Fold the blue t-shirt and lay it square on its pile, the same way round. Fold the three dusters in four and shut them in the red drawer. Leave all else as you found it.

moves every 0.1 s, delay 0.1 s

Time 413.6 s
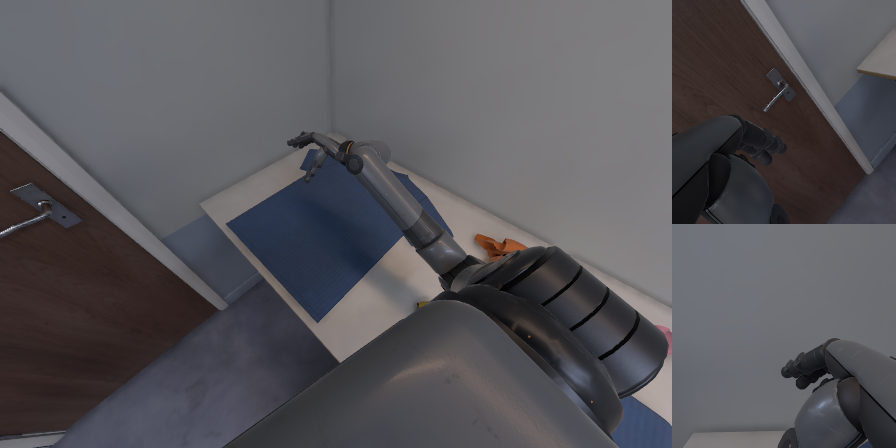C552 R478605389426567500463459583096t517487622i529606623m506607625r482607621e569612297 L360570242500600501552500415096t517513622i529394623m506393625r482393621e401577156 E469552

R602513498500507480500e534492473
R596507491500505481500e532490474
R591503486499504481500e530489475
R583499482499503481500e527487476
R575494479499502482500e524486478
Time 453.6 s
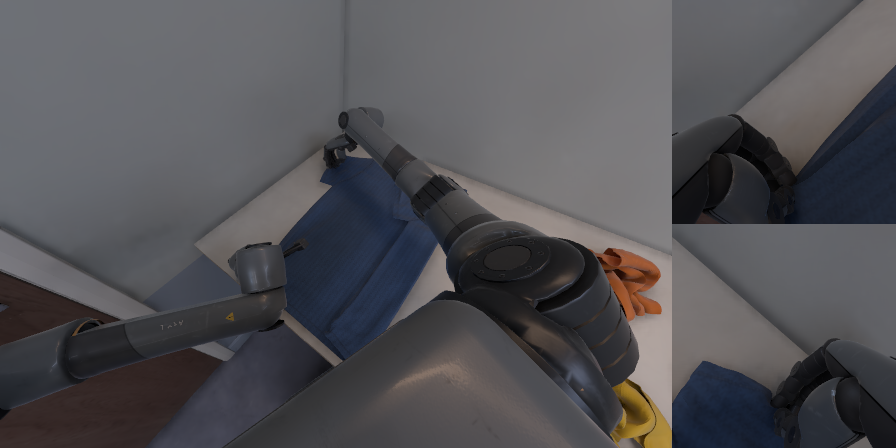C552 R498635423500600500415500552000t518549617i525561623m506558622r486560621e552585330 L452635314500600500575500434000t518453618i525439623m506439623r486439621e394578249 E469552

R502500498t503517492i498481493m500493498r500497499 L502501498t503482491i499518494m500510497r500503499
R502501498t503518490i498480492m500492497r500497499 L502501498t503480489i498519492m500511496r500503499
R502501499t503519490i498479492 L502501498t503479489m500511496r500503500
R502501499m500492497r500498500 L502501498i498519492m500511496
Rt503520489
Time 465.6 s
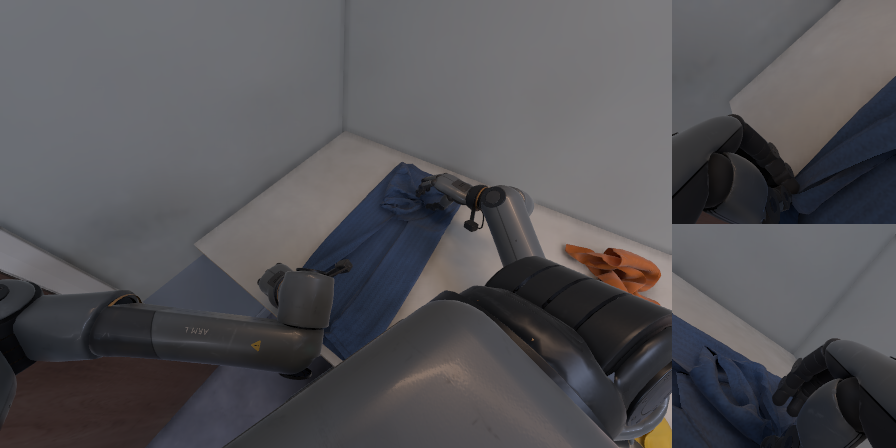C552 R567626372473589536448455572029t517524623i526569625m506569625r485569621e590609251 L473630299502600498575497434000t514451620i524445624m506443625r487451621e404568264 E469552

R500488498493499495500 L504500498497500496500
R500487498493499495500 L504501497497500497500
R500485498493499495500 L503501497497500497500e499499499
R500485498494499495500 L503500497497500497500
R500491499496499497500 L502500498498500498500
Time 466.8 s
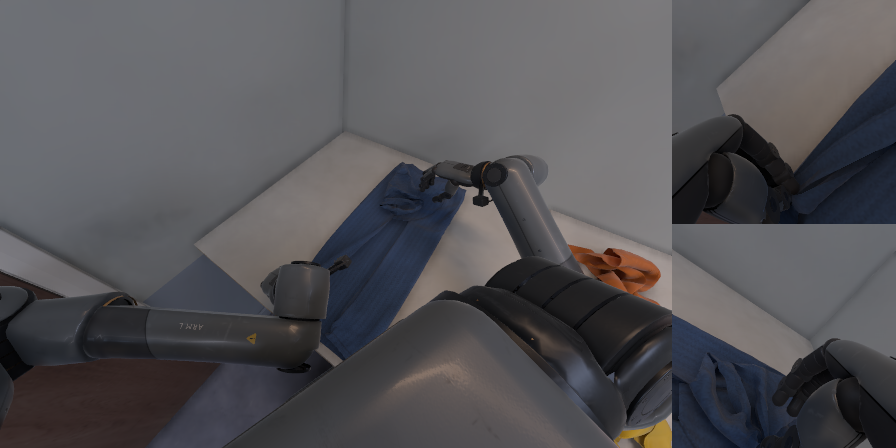C552 R567618370484597520441474577029t517524623i526569625m506570625r485569621e598602258 L476631297510599491574486434000t514451620i524445624m506443626r487451621e402570262 E469552

L493491504503500504500
L491490506504500504500
L490491506504500504500e499483504
L490493507504500505500e500476507
L489494508504500505500e499482504
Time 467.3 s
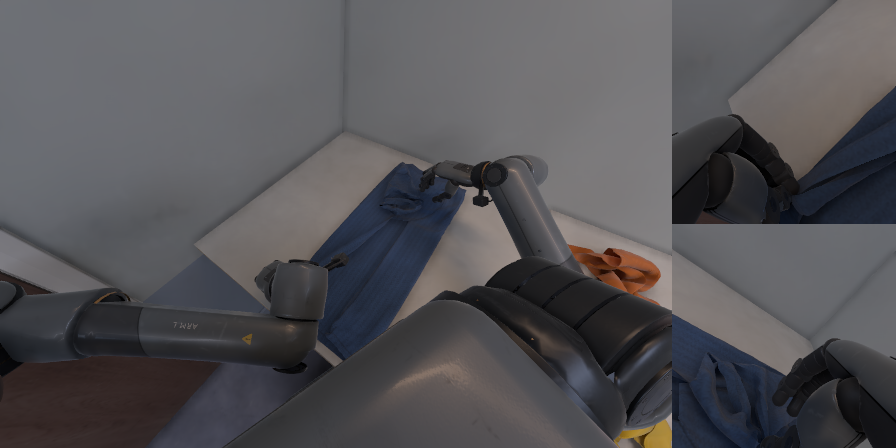C552 R567618370484597520441474577029t517524623i526569625m506570625r485569621e598602258 L472627299504600496575494434000t514451620i524445624m506443626r487451621e402565263 E469552

L487495509e495489498
L485495510e491491494
L484495511e489491492
L484496511e490492492
L487497509
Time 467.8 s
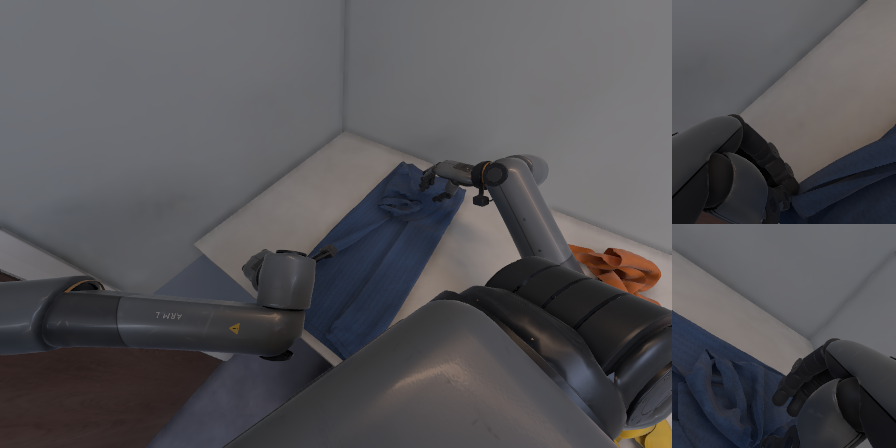C552 R567617370484597520441474577029t517524623i526569625m506570625r485569621e598602258 L465624304500600500575500434000t514451620i524446624m506443626r487451621e399558262 E469552

L491499506
L497501501
L503503497
L507505494
L509507493
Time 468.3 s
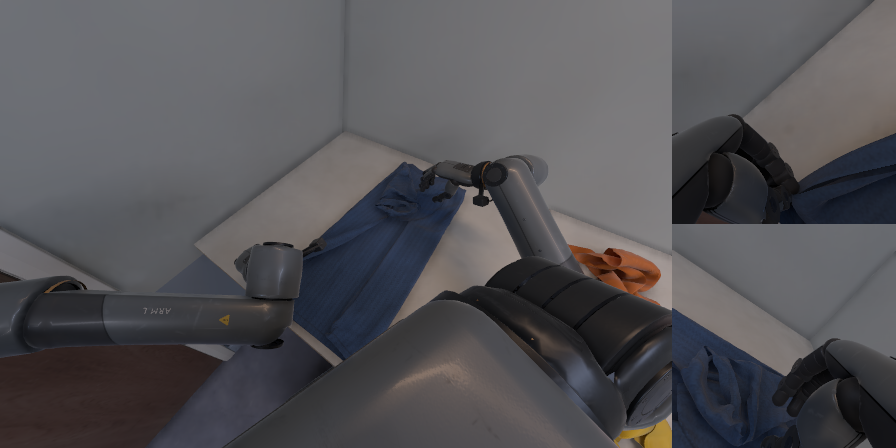C552 R567617370484597520441474577029t517524623i526569625m506570625r485569621e598602258 L461624307500600500575500434000t514451620i524446624m506443626r487451621e396557260 E469552

L510509493
L509510494
L509511494
L509511493
L506507495
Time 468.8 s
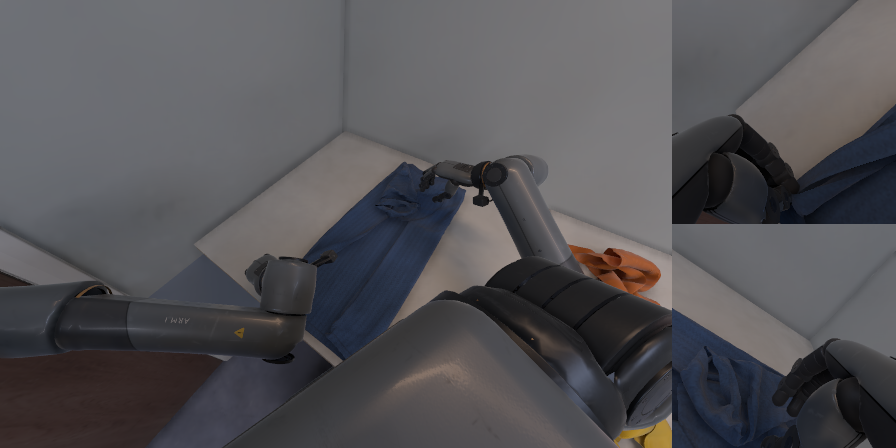C552 R567617370484597520441474577029t517524623i526569625m506570625r485569621e598602258 L467630303500600500575500433000t514451620i524446624m506443626r487451621e401562263 E469552

hold
hold
hold
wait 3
L500500500500500499500t506479488i499516492m500512494r500498500
L500500500499500499500t504496497i500505497m500503497r499492500
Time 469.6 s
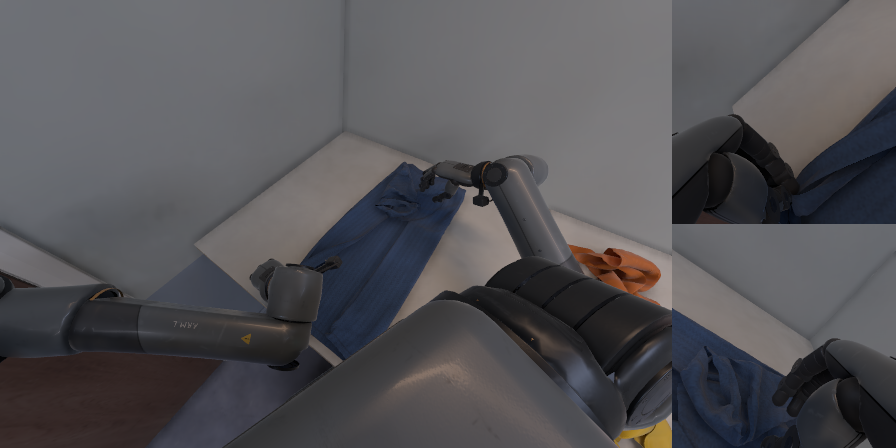C552 R567617370484597520441474577029t517524624i526569625m506570625r485569621e598602258 L468631302500600500575500433000t514451620i524446624m506443626r487451621e401562264 E469552

L500499500498500498500t502516503i501491500m500493498r499485500
Lt502523504i501487501m500489499r498483501
L500499499499500498500t503525504i501487501m500489500r499489500
L500499499498500498500t501513502i501493501m500494501
Lt500504500i500498500m500499500
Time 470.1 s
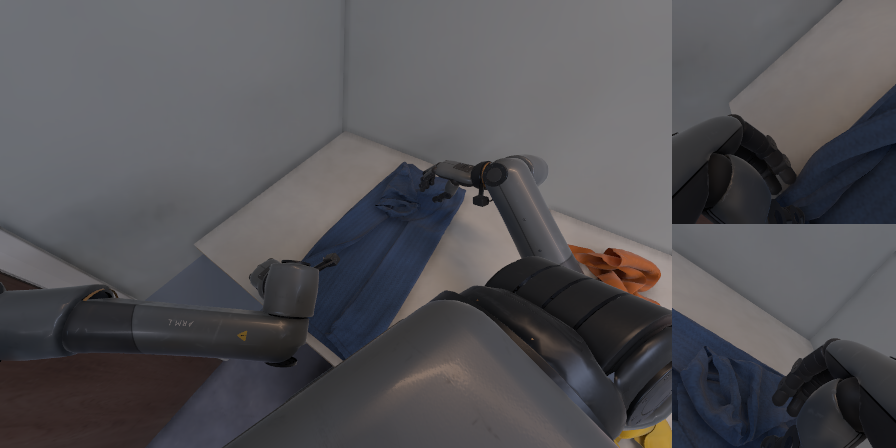C552 R567617370484597520441474577029t517524623i526569625m506570625r485569621e598602258 L468631302504600497575495434028t517475623i525431625m506431624r486432621e400563262 E469552

L500499500499500499500t500499500
L501499500498500498500i500501500
L501499500498500498500
L500499499499500498500
L500499499499500498500
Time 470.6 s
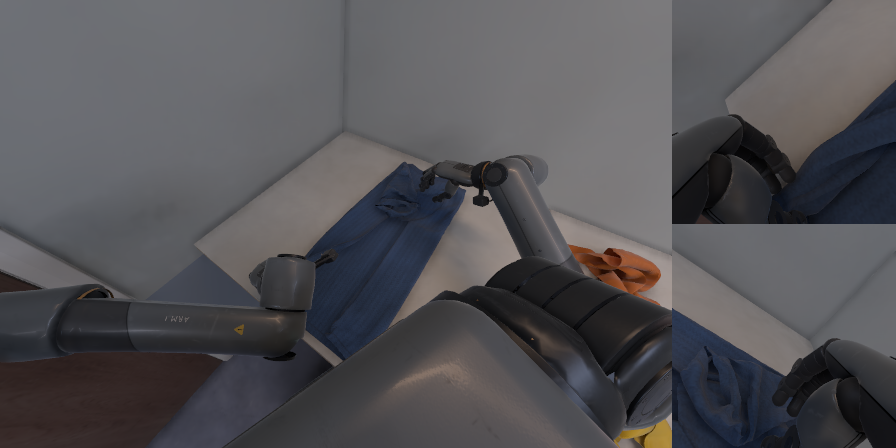C552 R567617370484597520441474577029t517524623i526569625m506570625r485569621e598602258 L469630302506600494574491434026t517475623i525432625m506432624r486432621e399563262 E469552

hold
hold
hold
Le502490504
Le504478508
Le506471510
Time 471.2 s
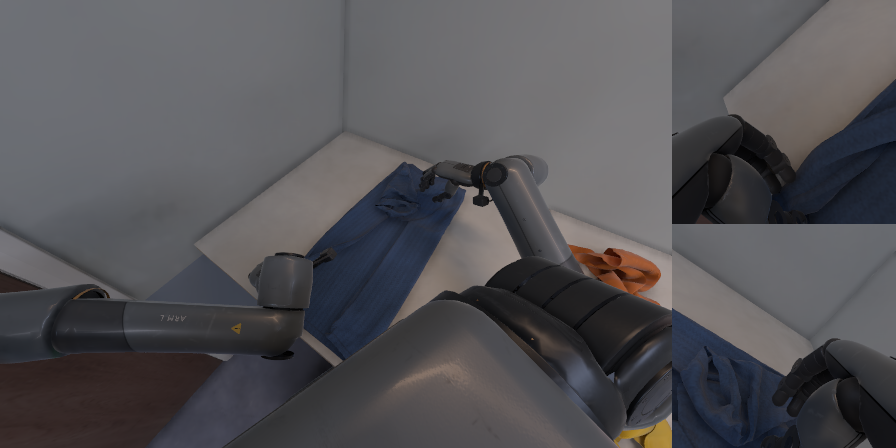C552 R567617370484597520441474577029t517524623i526569625m506570625r485569621e598602258 L469630301508599493574490434026t517475623i525432625m506432624r486432621e399561262 E469552

L501500500e506469509
Le510460512
L501499500498500498500e505474505
L501500499494500495500e496491497
L501501498493500493500
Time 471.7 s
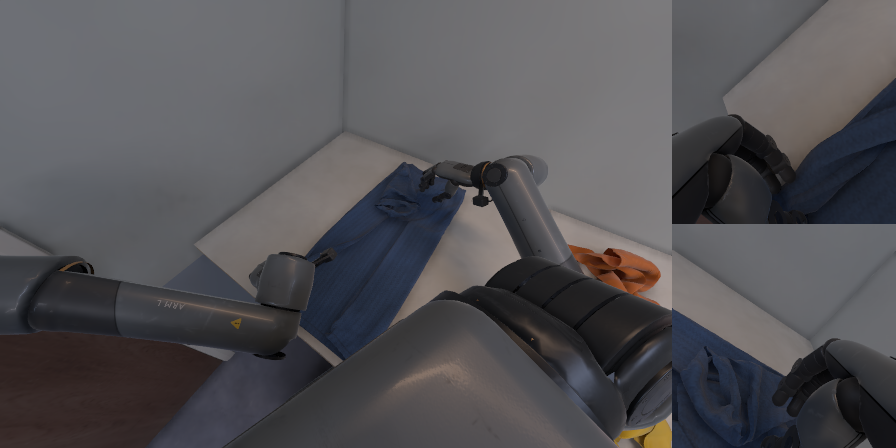C552 R567618370484597520441474577029t517524623i526569625m506570625r485569621e598602258 L469630301509599492574488434026t517475623i525432625m506432624r486432621e401547266 E469552

L502501498493500492500
L505501496495500494500
L507500494497500496500
L511500492498500498500
L513501490499500499500
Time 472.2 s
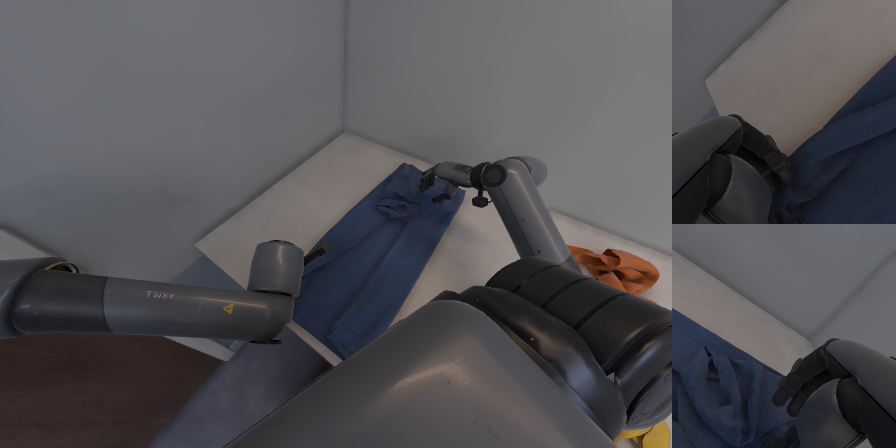C552 R567618370484597520441474577029t517524623i526569625m506570625r485569621e598602258 L472631299521596482572473436026t517475623i525432625m506432624r486432621e399548264 E469552

R500500500 L515501489499500499500
L517500488499500498500
L517500487499500498500
L517500487498500499500
L517500487498500499500e510503508
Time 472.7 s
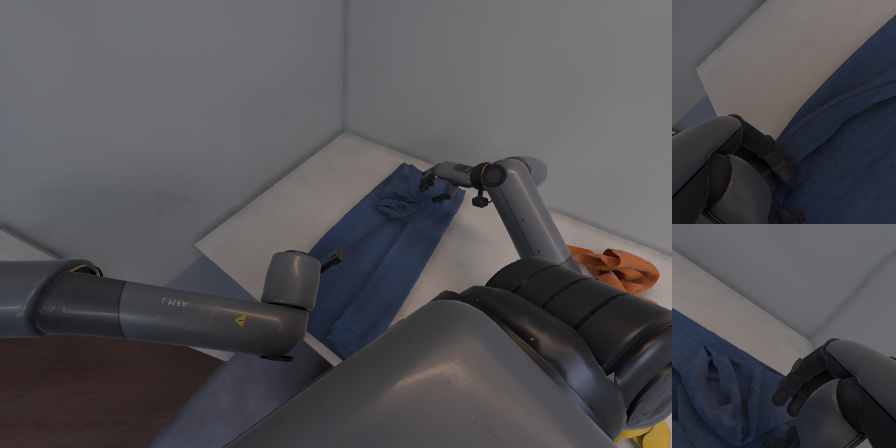C552 R567618370484597520441474577029t517524623i526569625m506570625r485569621e598602258 L480631293523595480572470437026t517475623i525432625m506432624r486432621e402551266 E469552

L516501488499500498500e509501507
L513500491499500498500e507502505
L509500493e504504503
L507497494e505503503
L506493495501500501500e506499504
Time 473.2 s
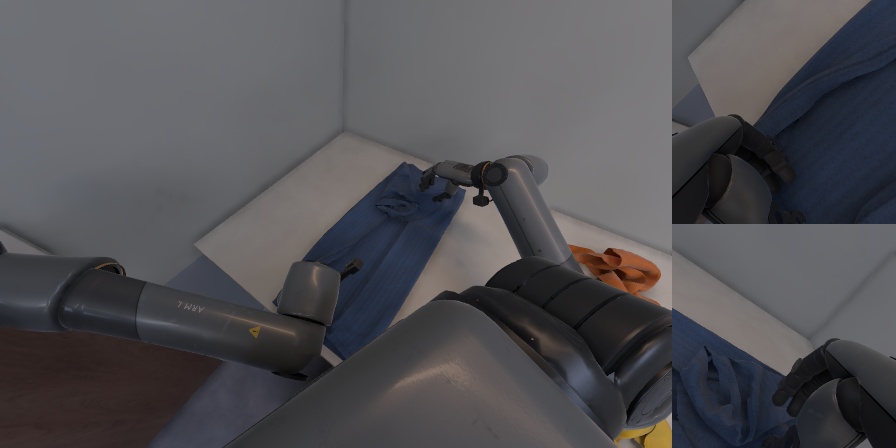C552 R567617370484597520441474577029t517524623i526569625m506570625r485569621e598602258 L487631288525594478571467438026t517475623i525432625m506432624r486432621e407552270 E469552

L505486496502501503500e507494505
L504481497503501503500e507489505
L503476497503500503500e506480505
L502474498502500503500e505477504
L501480498501500502500
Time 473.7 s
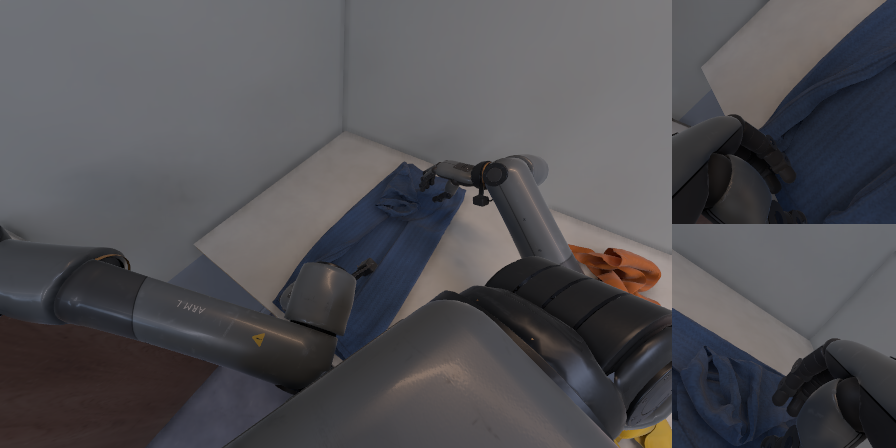C552 R567618370484597520441474577029t517524623i526569625m506570625r485569621e598602258 L490623286521596482572472436026t517475623i525432625m506432624r486432621e410547272 E469552

hold
hold
hold
hold
hold
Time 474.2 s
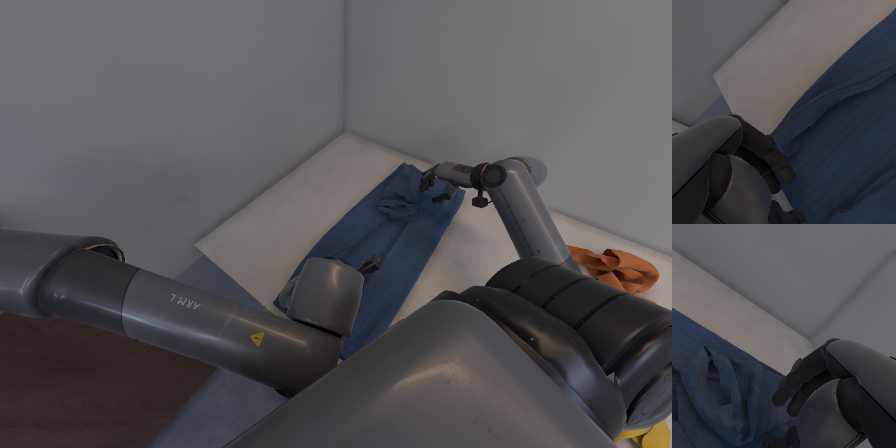C552 R567618370484597520441474577029t517524623i526569625m506570625r485569621e598602258 L490618285519597482572474436026t517475623i525432625m506432624r486432621e411544272 E469552

L484500508503499503500
L467499515505497505500
L460499514505496506500
L462500511505496506500t500503500i500497500m500497500r500497500
L465500509506497507500t500504500i500496500m500496500r500496500
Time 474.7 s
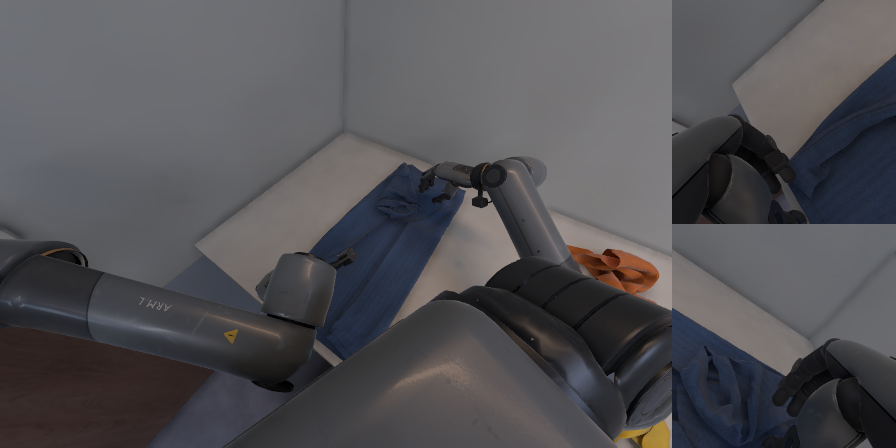C552 R567618370484597520441474577029t517524623i526569625m506570625r485569621e598602258 L477618291513599489577483438026t517475623i525432625m506432624r486432621e405542268 E469552

L468499506506498507500e484506485
L475499503505499506500e477549480
L480500501503498505500e480575477
L481501500503498504500e488566476
L484501500503498504500e493538482
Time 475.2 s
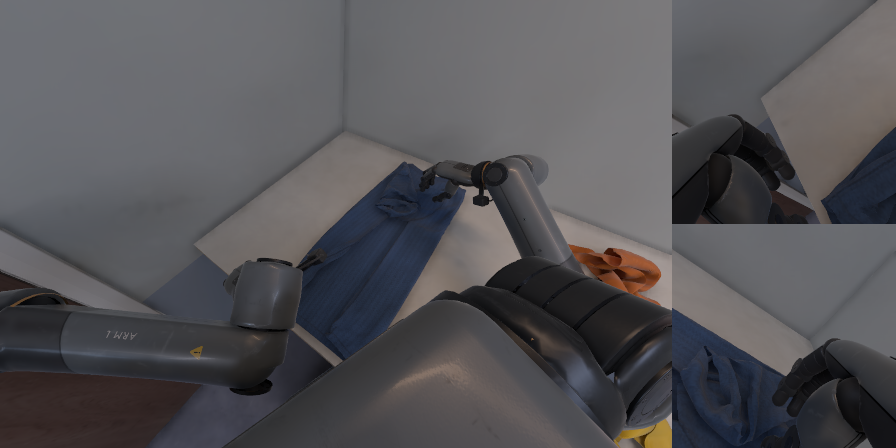C552 R567617370484597520441474577029t517524623i526569625m506570625r485569621e599602258 L462617293503600498580496440034t517478624i526428625m506428624r485428621e394556258 E469552

L492501500e498515492
Le500504498
hold
hold
hold
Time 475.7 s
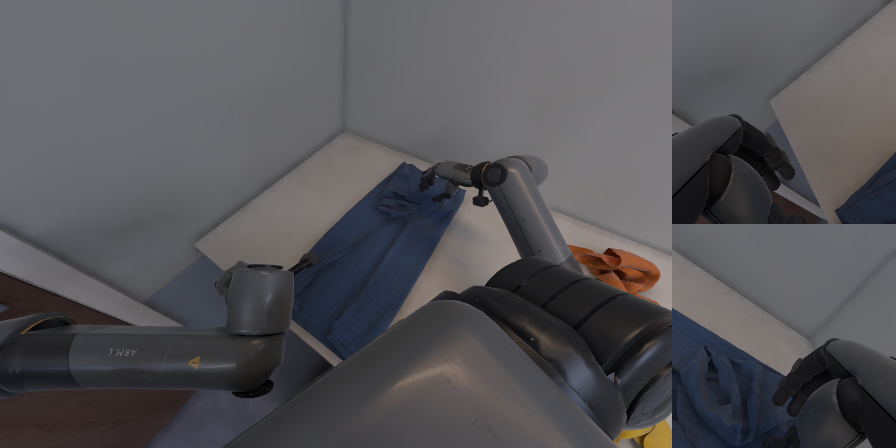C552 R567618370484597520441474577029t517524624i526569625m506570625r485569621e598602258 L459618293500600500580500441034t517478624i526428625m506428624r485428621e392566253 E469552

hold
R490500501498506499500t500495500i500505500m500505500r500505500
R480501502496511498500
R475500502495513498500
R476500502495513498500t500499500m500501500 L499500500
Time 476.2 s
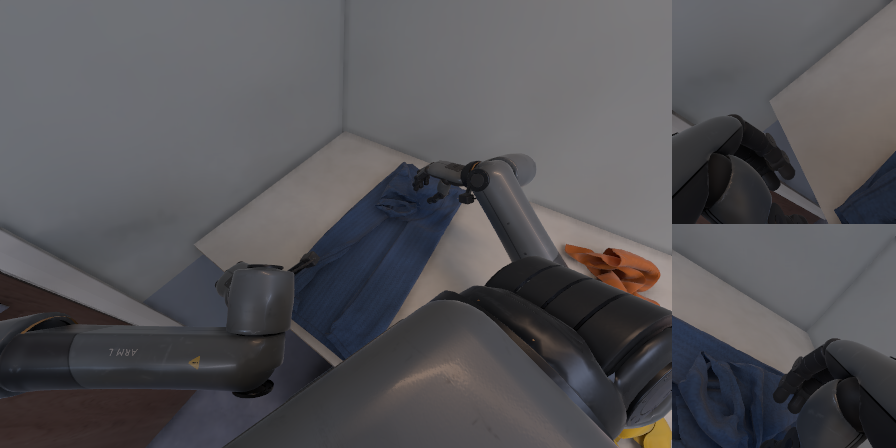C552 R562618370488598518449478583037t517520624i526573625m506574625r485573621e597603259 L459618293500600500580500441034t517478624i526428625m506428624r485428621e392566253 E469552

R478500502495514498500
R479501502495514498500
R479501501495513498500
R479501501495513498500
R480501502495513498500
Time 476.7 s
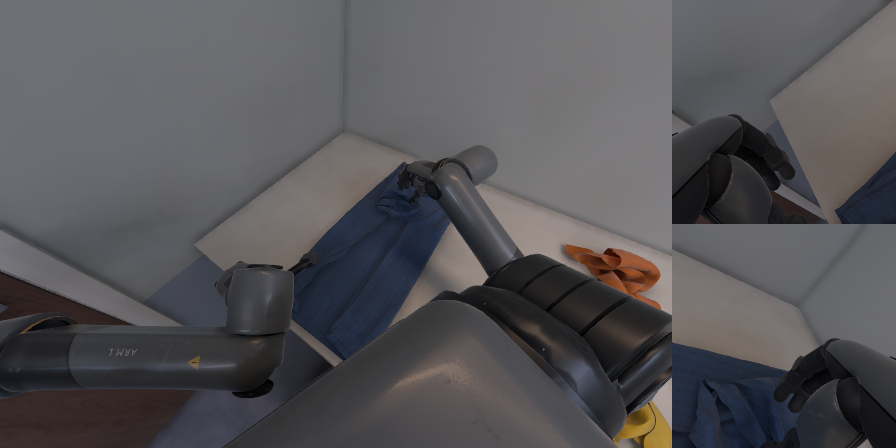C552 R550619371495599510471489595038t517520624i526574625m506574625r485574621e594606266 L459618293500600500580500441034t517478624i526428625m506428624r485428621e392566253 E469552

R481502502495513498500
R481505501496513499500
R480507500497513499500
R479510500497513500500
R480512500498513500500
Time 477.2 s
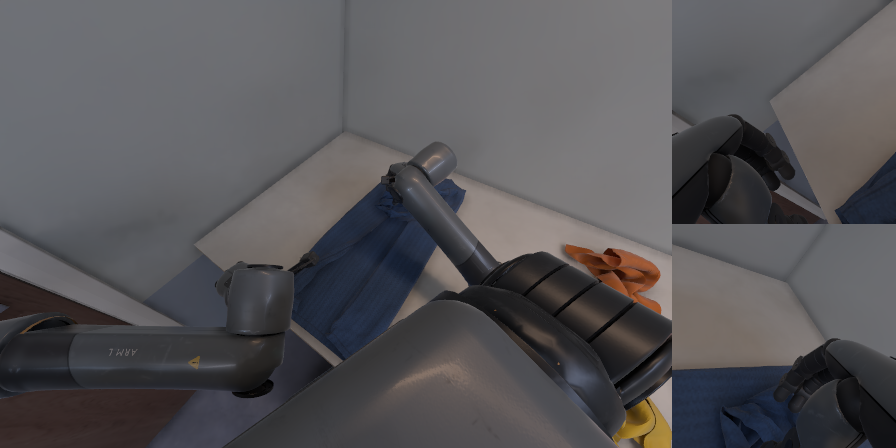C552 R540621371500600503496497600038t517520624i526574625m506574625r485574621e587610275 L459618293500600500580500441034t517478624i526428625m506428624r485428621e392566253 E469552

R485514500498513500500
R490513500498512500500e490505508
R494512500498507500500
R498511500
R500510500
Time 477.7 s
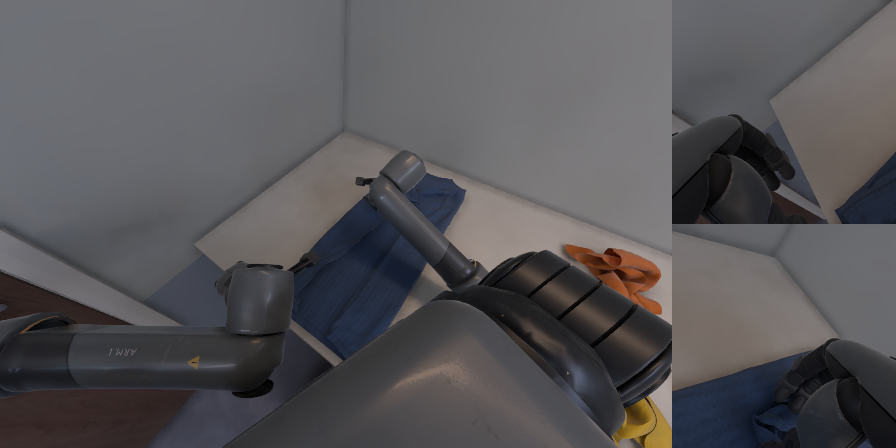C552 R534628371500600500515500599038t517520624i526574625m506574625r485574621e581613280 L459618293500600500580500441034t517478624i526428625m506428624r485428621e392566253 E469552

R501510499
R500509499
R500508500
R500505500
R500502500500501500500
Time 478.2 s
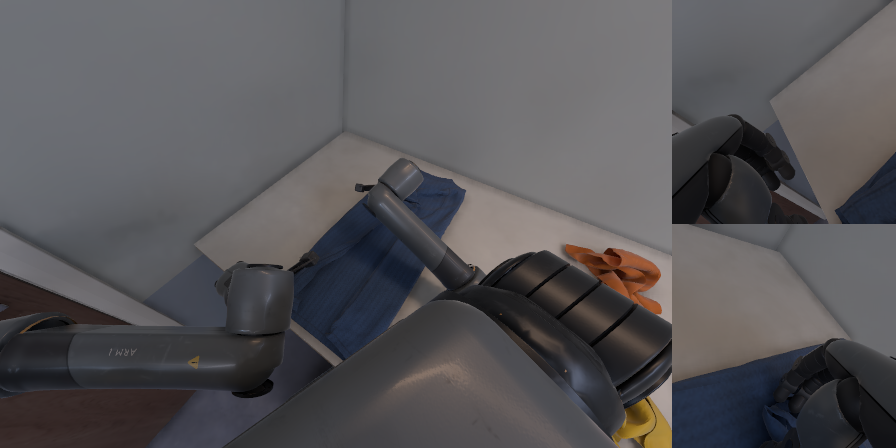C552 R534632371500600500514500599038t517520624i526574625m506574625r485574621e581614278 L459618293500600500580500441034t517478624i526428625m506428624r485428621e392566253 E469552

hold
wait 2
Rt500505500i500495500m500495500r500494500
hold
Rt500505500i500495500m500495500
Rt501513497i499493498m500496499r500496499
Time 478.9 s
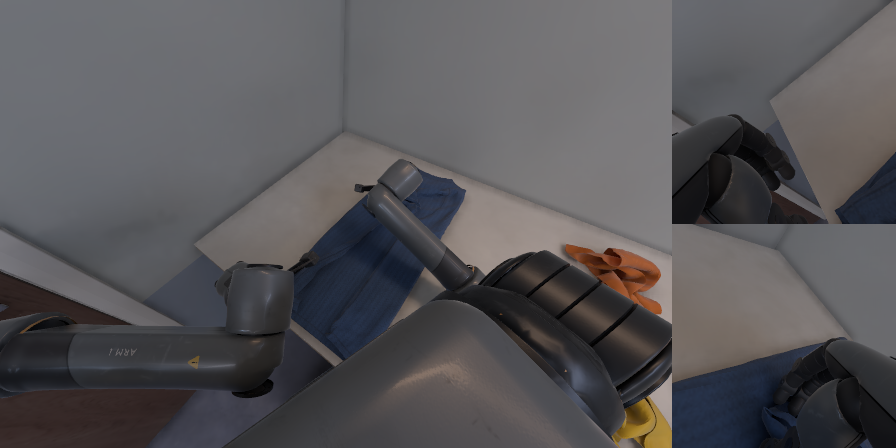C552 R534632371500600500515500599031t517523624i526570625m506571625r485569621e581614278 L459618293500600500580500441034t517478624i526428625m506428624r485428621e392566253 E469552

Rt502526492i499486496m500493497r500496500
Rt502525491i499486496m500493497r500496500
Rt503524490i499486496m500492498r500496500
Rt503518492i499488496m500492499r500496500
Rt503518492i499486495m500493499r500496500
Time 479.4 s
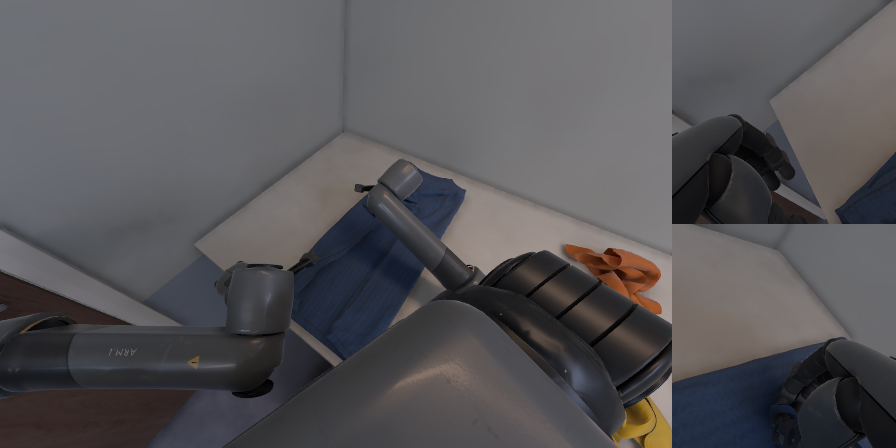C552 R534633371500600500515500599000t518545618i525559622m506562622r486564621e581614278 L459618293500600500580500441034t517478624i526428625m506428624r485428621e392566253 E469552

Rt503519490i499483494m500492498r500496500
Rt503520489i498482493m500492497r500496500
Ri498481492m500492497r500496500
Rt504521489i498480492m500492497r500497500
Rr500498500
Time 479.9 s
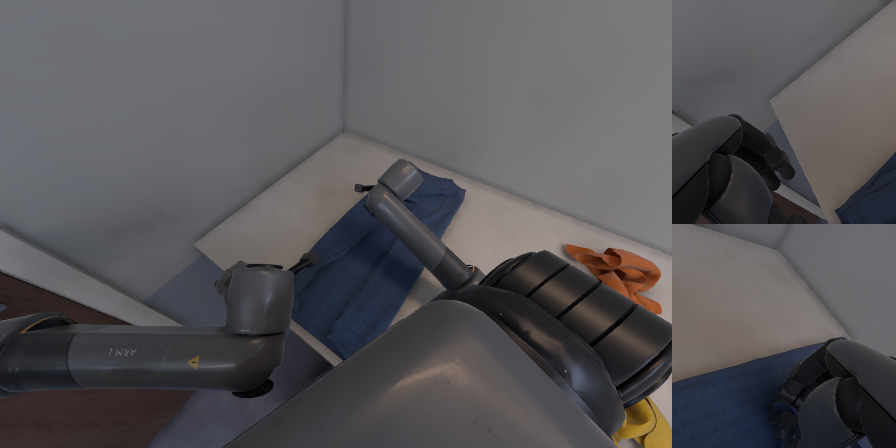C552 R534633371500600500515500599000t518547618i525559623m506558623r487557621e581614278 L459618293500600500580500441034t517478624i526428625m506428624r485428621e392566253 E469552

Rt504522488m500492497r500498500
Ri498479492m500491497r500498500
Ri498479491m500491496
Rt504524487i498479491m500491496r500498500
Rm500490496
Ri498479491
Ri498478490
Rt504525486r500499500e513491504
Re524482508
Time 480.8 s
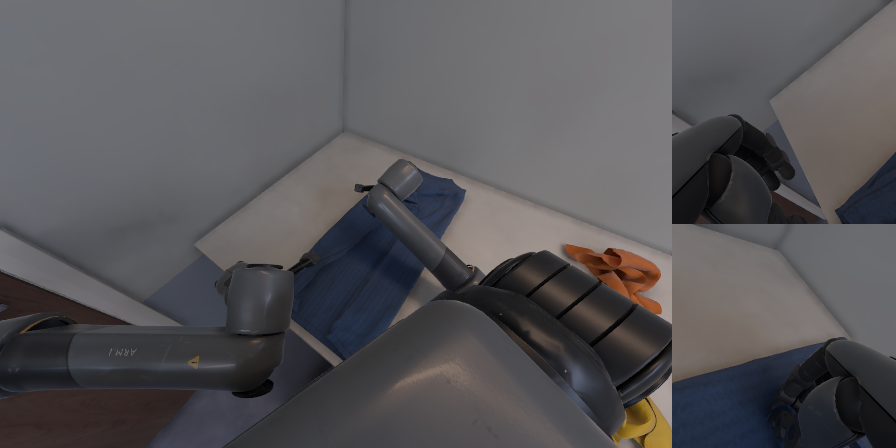C552 R534632371500600500515500599000t518546620i525558625m506556624r487553621e581614278 L459618293500600500580500441034t517478624i526428625m506428624r485428621e392566253 E469552

Rm500490495e526478510
R500499500e525477511
Re524475512
Re518479509
hold
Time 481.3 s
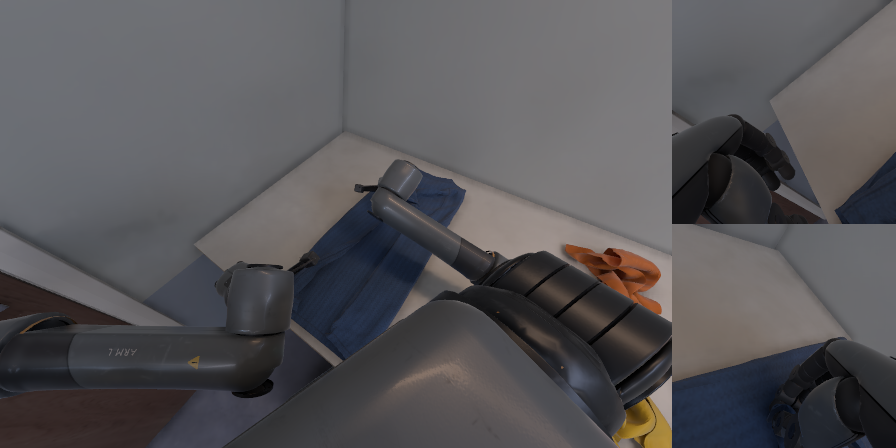C552 R534633371500600500515500599000t517547620i525559625m506556624r487552621e593602284 L459618293500600500580500441034t517478624i526428625m506428624r485428621e392566253 E469552

hold
hold
R501491498498496500500
R503483495496492501500
R504482493494490501500
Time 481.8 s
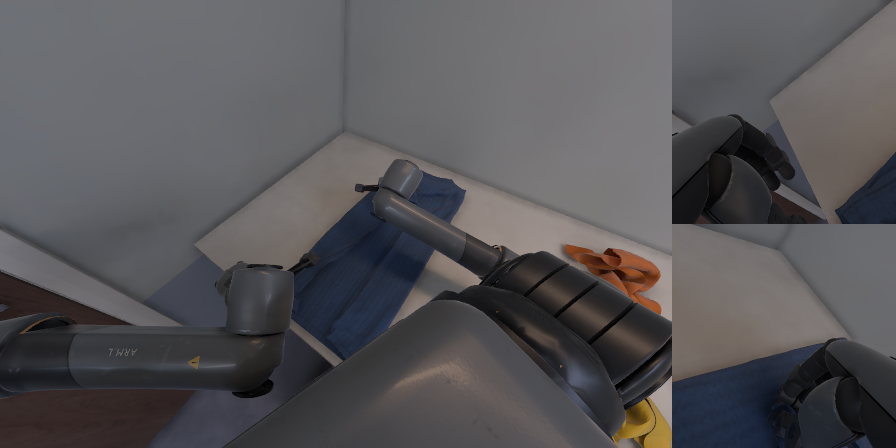C552 R534631371500600499513501599000t517547620i525558625m506556624r487552621e596599285 L459618293500600500580500441034t517478624i526428625m506428624r485428621e392566253 E469552

R505485492494490500500
R506488492494490500500
R506491491494490500500
R507494489495489499500
R508495488495489499500e510490494
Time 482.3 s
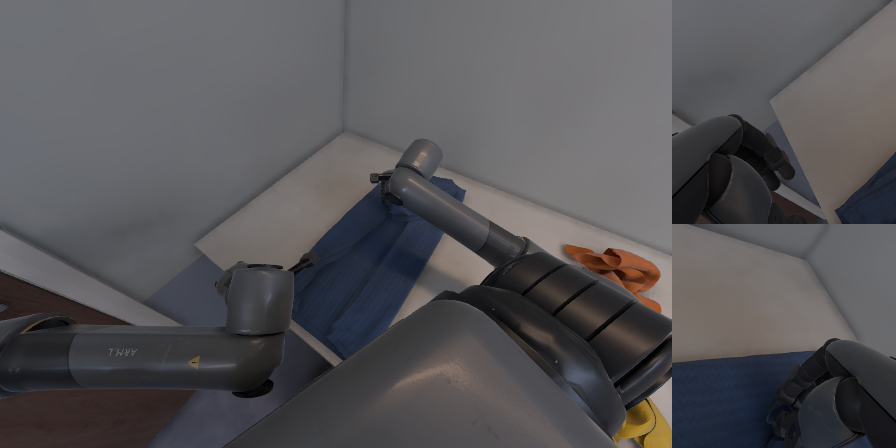C552 R537624366501599488495512599000t517547620i525558625m506556624r487552621e600595284 L459618293500600500580500441034t517478624i526428625m506428624r485428621e392566253 E469552

R508496488494489499500
R507497488494490499500
R507501489495490499500
R507504490495490499500
R506508490495491499500
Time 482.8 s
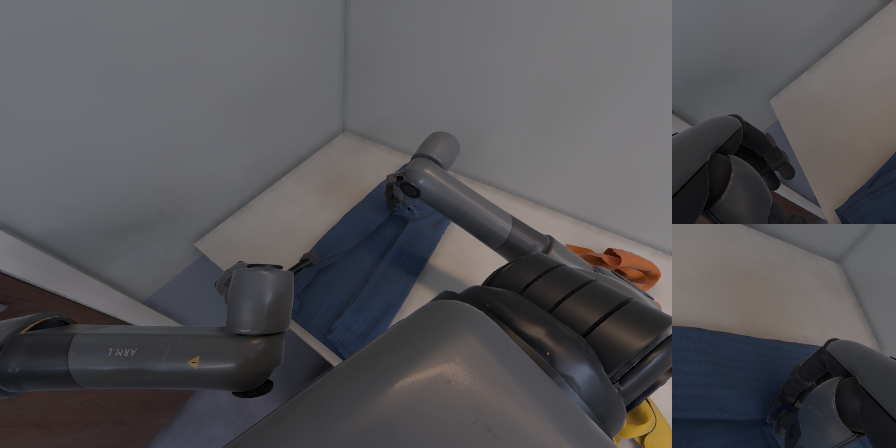C552 R541622359506598479475522594000t517547619i525558625m506557624r487552621e604591281 L459618293500600500580500441034t517478624i526428625m506428624r485428621e392566253 E469552

R506511490496491498500
R505515489496491498500
R504515490496492499500
R503510494497495499500
hold
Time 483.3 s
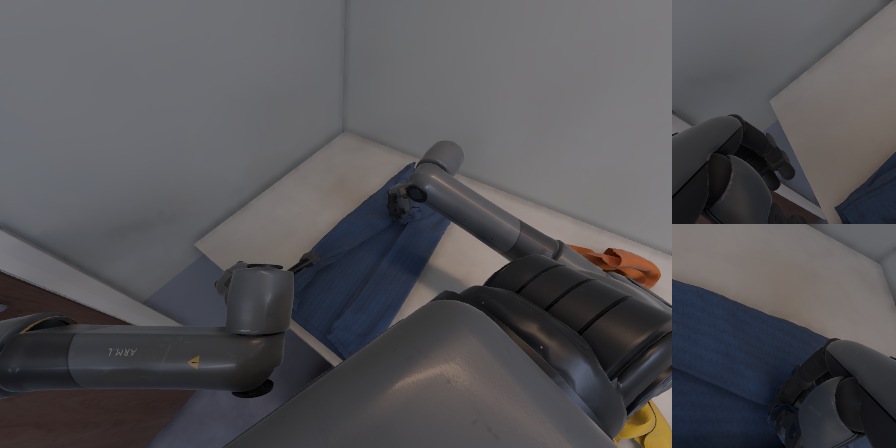C552 R544629354512595473461530587000t517547619i525558625m506557624r487552621e606589277 L459618293500600500580500441034t517478624i526428625m506428624r485428621e392566253 E469552

R500500500
R500500500
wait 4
Rt504519490i498481492m500492496r500502500
Rt501501499i500495497m500502499r499509500
Rt500481504i501509500m500512501r498519501
Rt500474504i501513500m500515500r499514500
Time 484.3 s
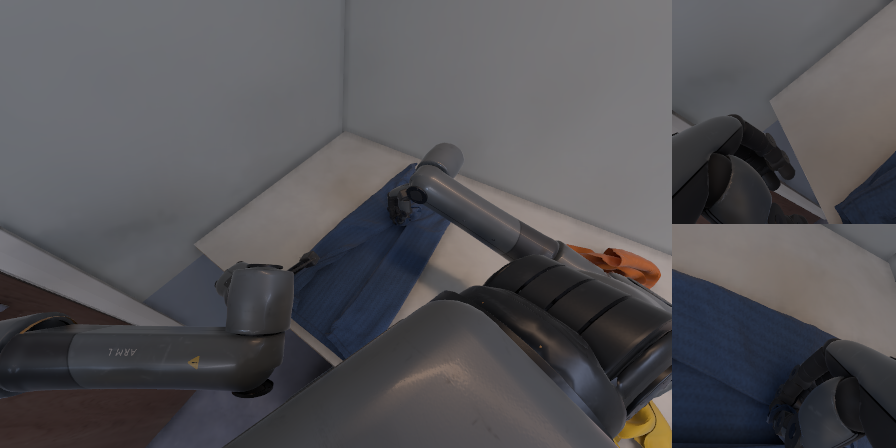C552 R545630353513595472459531586000t517547619i525559625m506557624r487555621e606589277 L459618293500600500580500441034t517478624i526428625m506428624r485428621e392566253 E469552

Rt500474503i501514500m500513500r499509499
Rt500488501i501507500m500506500r500505499
Rt500497500i500502500m500501500
hold
hold
